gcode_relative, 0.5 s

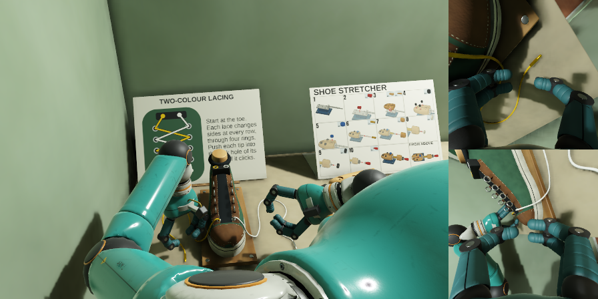R 425 -82 112, 69 52 -50, -45 -24 -86, 13, tips 0 -15 130, 12 14 130, -12 14 130. L 549 86 27, -1 1 -100, -28 96 1, 32, tips 0 25 130, 12 -24 130, -12 -24 130. Base. Camera -125 320 613, 79 -42 -44, -49 -87 -5

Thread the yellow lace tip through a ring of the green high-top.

T1 G91 G1 X0.0 Y0.0 Z0.0 A0.0 B0.0 C0.0 S12.8
T2 G91 G1 X-7.3 Y10.2 Z-31.6 A-0.1 B-0.3 C5.1 S31.9
